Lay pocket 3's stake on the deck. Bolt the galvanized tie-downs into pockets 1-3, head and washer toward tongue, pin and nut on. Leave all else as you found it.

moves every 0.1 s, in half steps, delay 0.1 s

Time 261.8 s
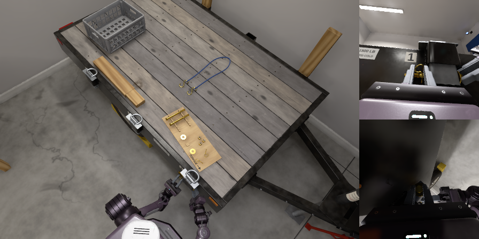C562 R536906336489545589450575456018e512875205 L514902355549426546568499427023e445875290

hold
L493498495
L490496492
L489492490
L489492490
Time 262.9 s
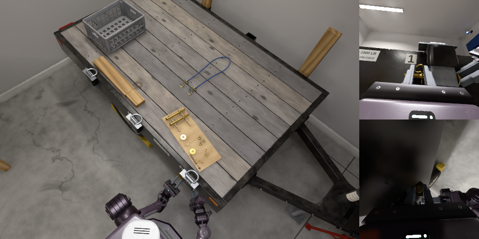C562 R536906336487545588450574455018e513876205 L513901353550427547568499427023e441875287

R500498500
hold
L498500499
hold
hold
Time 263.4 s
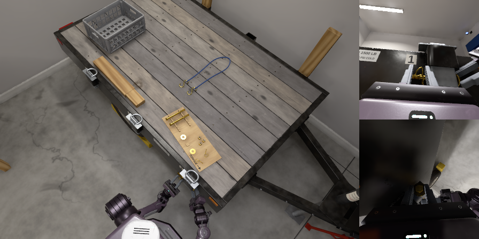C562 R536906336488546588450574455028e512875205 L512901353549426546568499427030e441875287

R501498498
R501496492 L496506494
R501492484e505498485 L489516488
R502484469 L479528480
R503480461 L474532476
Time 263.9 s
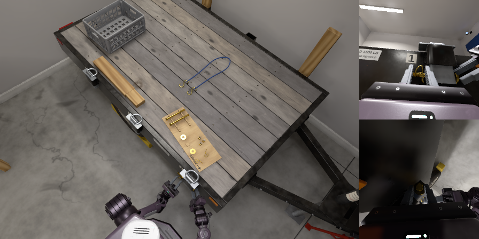C562 R537904332488545588450574455028e513875201 L510905351549426546568499427030e442875287

R503484467 L478514479499500504500
R503488480 L483488488495500507500
R500492489 L485460495492502510500
L490436499491502514500
L491414501490502518500e377478487
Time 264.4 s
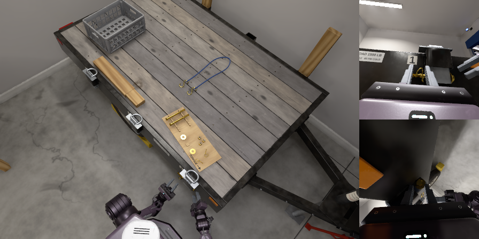C562 R537901327488545588450574455028e512875197 L505899348555433550567501426030e427874280

L490400503485502520500e364466512
L492396504482502521500
L497398509481504525500
L512406527479506531500
L528414541475506536500
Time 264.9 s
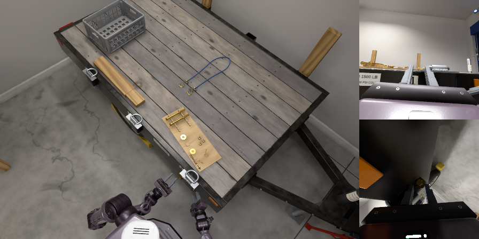C562 R537901327488545588450574455028e512875197 L504874351569455557565503424030e397864285

L544428557469506540500
L552442569467508546500
L560458576466508550500
L565470582464508549500
L560480578468506544500
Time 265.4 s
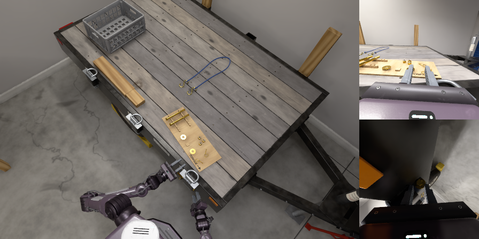C562 R537901327488545588450574455028e512875197 L519859369582505557557504418030e387854307

L550490570474504538500
L545494564476504534500
L542494563478502533500
L541496559478502533500
L540496554479504531500
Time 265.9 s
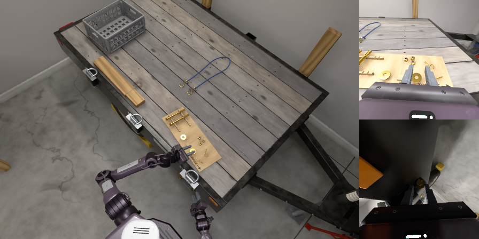C562 R537901327488545588450574455028e512875197 L532856388575545548553503415030e405851336

L542496551479506529500
L539496547479506529500
L531494534484504522500
L519494517491504514500
L506496506495502507500
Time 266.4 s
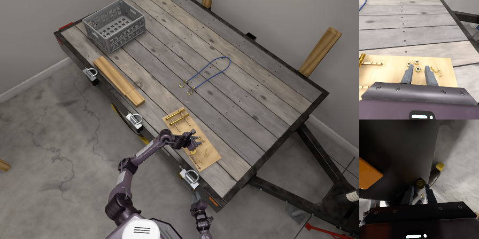C562 R537901327488545588450574455028e512875197 L542856401563569535549500413030e436844352

hold
hold
L501498496
hold
hold
hold
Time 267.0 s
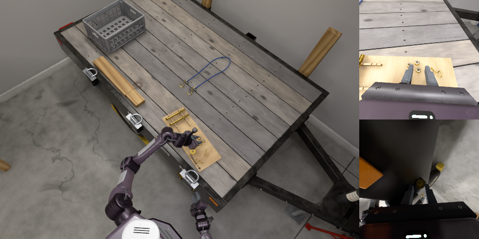C562 R537901327488545588450574455028e512875197 L543856402562571534548500413030e439842353

L501496496
hold
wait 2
L501506498
L504516499
L508532501
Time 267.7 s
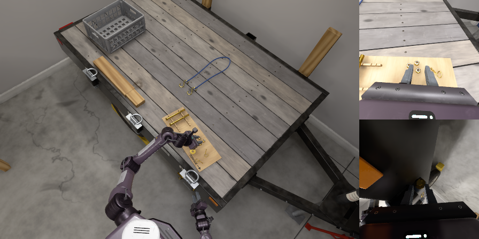C562 R537901327488545588450574455028e512875197 L543856402562571534548500413030e439842353

L510544501500498500500
L509552503
L509550503503498499500
L508542503
L506532502
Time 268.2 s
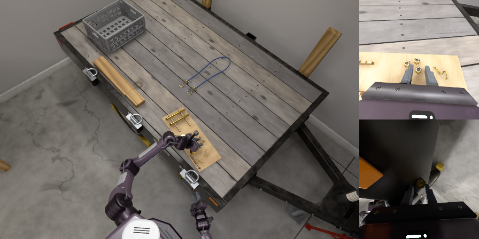C562 R537901327488545588450574455028e512875197 L546869403561571535549500413030e438846350

L504524499
L504516499500500500500
hold
hold
hold
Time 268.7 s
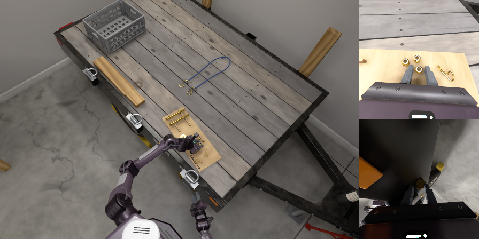C562 R537901327488545588450574455028e512875197 L547876404561571535550500413030e437848349

L499498497500500500470
hold
hold
hold
hold
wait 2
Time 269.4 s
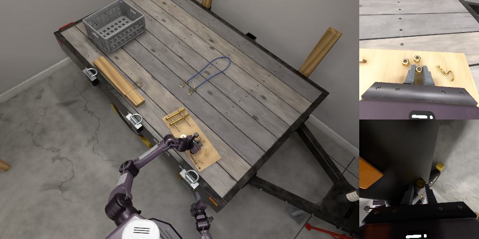C562 R537901327488545588450574455028e512875197 L547875404561571535550500413018e437848349

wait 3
L501490498
L501480498
L499468497
L499460497
L501466498
L501476496
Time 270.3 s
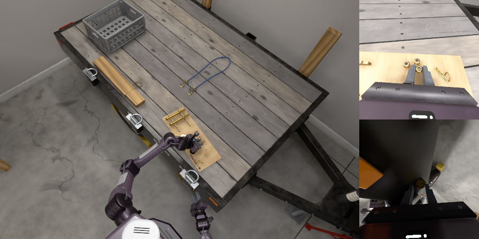C562 R537901327488545588450574455028e512875197 L547870404561571535550500413018e439846350

hold
L499494497
hold
hold
R490500492506498496500 L491492495505498498500
R479502486511496491500 L482486490509494493500
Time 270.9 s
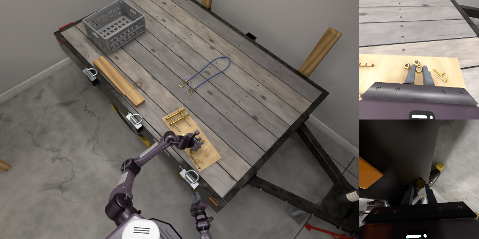C562 R537901327488545588450574455028e512875197 L547867404561571535550500413018e440845351

R462504476520494486500 L465474479515490486500
R447504469531492479500 L449464471522486480500
R447506469537492473500 L437460463521486476500
R456510474540494470500 L431462461517490474500
R476510483537498466500 L432472464509496475500e383468470
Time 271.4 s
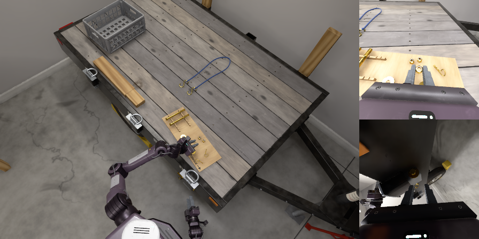C562 R526903321489526596467590471028e505872186 L536859398566555551559504419018e418849345

R494508494533502467500 L433480466502502477500e388444476
R511506506530506468500 L436486465493508478500e403458462
R524506515528508467500 L437494463484514480500e430502433
R531506519528508467500 L434504464479514480500e444524413
R539506522526510469500 L428516462470516477500e451520409
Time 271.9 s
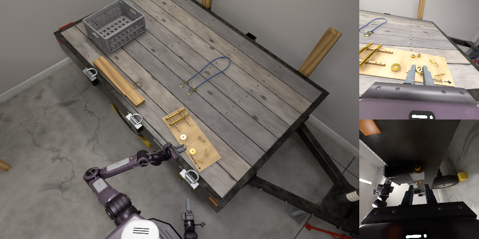C562 R526905321495498600497600502028e507872187 L517854388579540547555490417018e391841333

R540506525523510470500 L427526460461522474500e457510417
R533504520517508476500 L435540461452522473500e467500438
R521500512510506484500 L449552463450522472500e483502458
R509500503505504493500 L465566467449520470500
R503500499 L477578469445518468500
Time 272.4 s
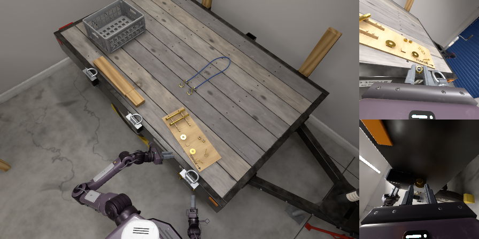C562 R535907327500479598523595520028e515875198 L500863378594530517531447421018e380843314

L491588471446516466500
L502596475447512465500
L509600480451510464500
L514600484457508466500
L514588490466504471500
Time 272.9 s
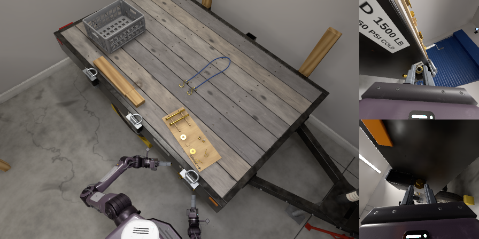C562 R535907327501479598523595520028e515875198 L498888371600499495497410456018e390854314

L513572492472504477500
L508550494480502485500
L505530498488500492500
L501512498
hold
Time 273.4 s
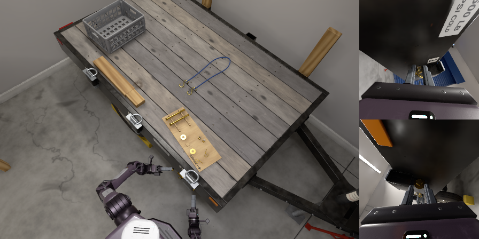C562 R535907327501479598523595520028e515875198 L501906369597478495477405479018e406861322

L501498498500500500500
L501498498
R502498501
R501496509503500499500 L501498498497500503500
R502494520504502499500 L503498499493500508500
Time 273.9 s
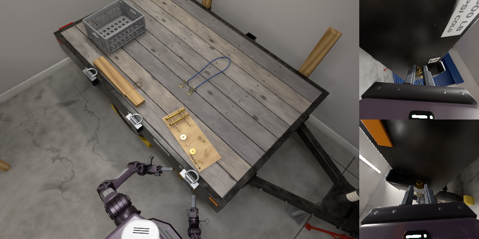C562 R535907327500479598524595520028e515875198 L501906369597478495477405480018e407861322

R503492527 L503496497487502514500
R502492530502500501500 L506494496479502522500
R501492528 L506494496476500528500
R500494519 L505496498475500529500
R499496508 L508496496472500531500
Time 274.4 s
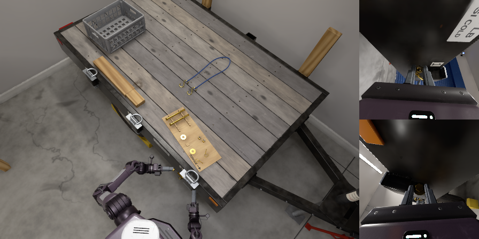C562 R536905335501477597524594523028e516875205 L502906369600497497497400498018e402861316

R499500502 L510496497472500531500
L508498496473502529500
L508498496473502529500
L508498496472502531500
L508500496472502531500
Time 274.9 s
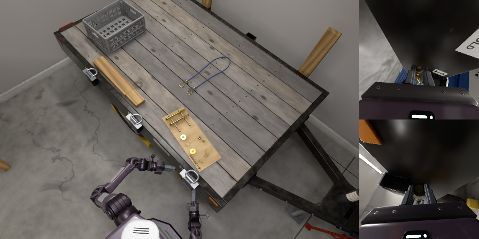C562 R536905336501477597524595522028e516875206 L505905369597524493525406524018e399861314

L507500498476500528500
L505500498479500522500
L507500492486500516500
L510498489493500508500
L508498490497500503500
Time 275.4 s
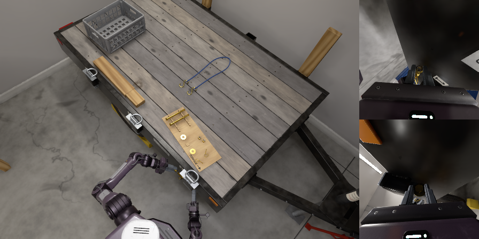C562 R536905336501477597524595522028e516875206 L507906368589542486544420541018e401859320

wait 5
L500498500
hold
hold
R498498499500500500472
hold
hold
hold
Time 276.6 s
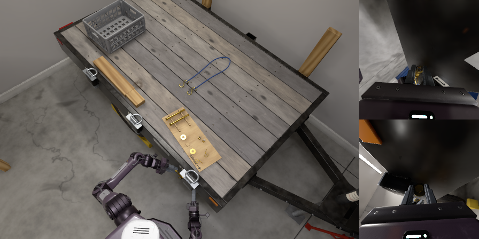C562 R536905336501477597524595522028e516875206 L508906367589543486545421542018e401859320

hold
hold
hold
L499498496499500504500
L500500494496500505500
L501500492495500507500
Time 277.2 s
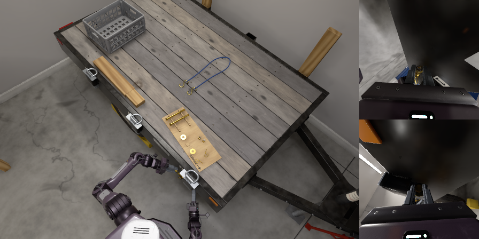C562 R536905336501477597524595522018e516875206 L508906367589544485546422542018e401859320

L503498491495500509500
L506498489
L508498490
L506498489
L505498491
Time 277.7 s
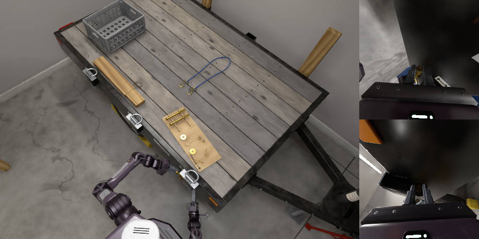C562 R536905336501477597524595522018e516875206 L509906365587547484549425545018e402860320

R501498498496500505500 L502498494508502490500
R501498498490500511500 L504498495520502479500
R498498499483500517500 L502498494528502469500e489506471
R498498499481500523500 L501496496534502463500
R498498499481500525500 L501496496538500458500
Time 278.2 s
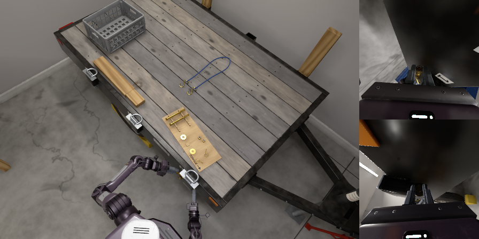C562 R536905336503485599516598514018e513875203 L509906365593536489538414535018e400861316

R500498500479500524500 L501496496538500458500
R500498500479500524500 L501496496540502459500
R500500500481500525500 L502496494540502459500
R500500500481502525500 L502496494538502458500
R500498500481502525500 L502496494538502458500
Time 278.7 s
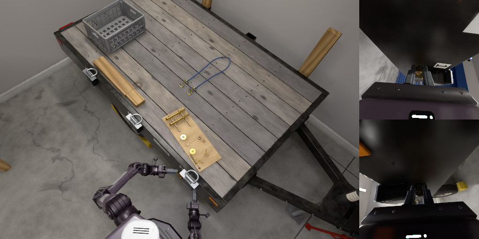C562 R536906336503507600494600493018e507875200 L509906365600500496500400500018e403863313

R500500500480500527500 L502496494538502458500
R498500499481500525500 L502496494537502460500
R498500499484500522500 L501496496533502465500
R498498499488500517500 L499496497526502473500
R500498500492500510500 L495496502516500484500
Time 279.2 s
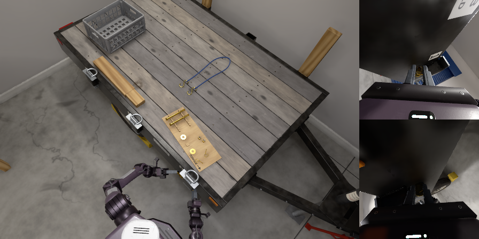C562 R536906336501527596472592474018e504875201 L510905364593465489464413466018e415863326

L489496507
R501498498 L489496507
R501498498502500501500
hold
hold
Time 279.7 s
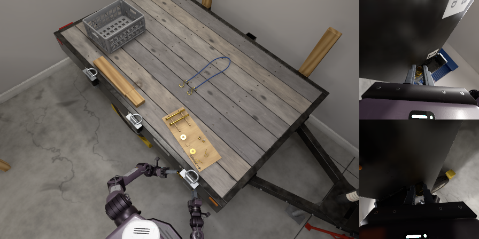C562 R536906336499531595468590471018e504875202 L509905365591460487458418461018e419862329

L491498507500500500511
hold
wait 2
L499498497
hold
R498498499503500497500 L501498496494496504500
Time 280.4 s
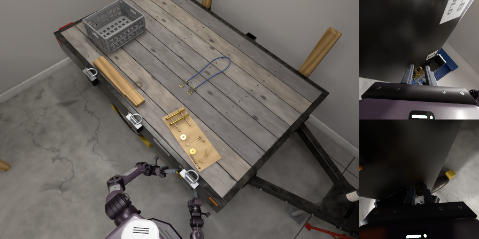C562 R536906336499531595468590471018e504875202 L508905366591460487458418461029e419862330

R501498498510500489500 L503500497481490512500
R499498497519500481500 L506500494467484520500e452526418
R501498498524500474500 L506498494460478529500e445528384
R501498498527498471500 L503498499458472534500e455522368
R501498498529498470500 L502502501456470540500
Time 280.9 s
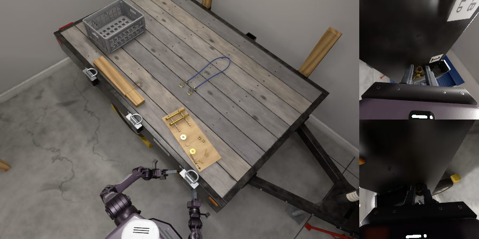C562 R536906336503518598481597483018e504874200 L510905365596473505475406476029e409866313

R501498498529500470500 L502502501458468542500
R500496500528500469500 L502502501459468545500
R500496500528500467500 L501504498462470548500
R501496498530500468500 L501504496466470550500
R501498498527500471500 L499502496470472549500
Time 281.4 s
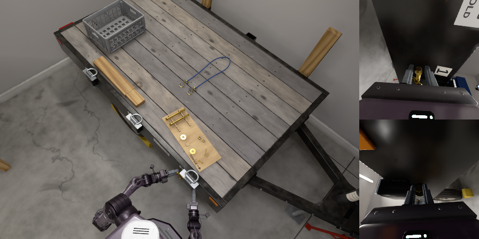C562 R536905336503489599512599510018e511875203 L510906365591522535518403515029e405867283

R501496498521500476500 L499500496475478542500
R499498497517500483500 L499500496483486530500
L499500497493492514500
L499500497499498504500
hold
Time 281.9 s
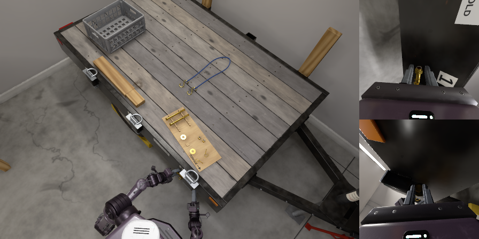C562 R536905336499471596530591528018e518875209 L510906365571556542542418539029e409868278

hold
hold
L501498498500500500471
hold
hold
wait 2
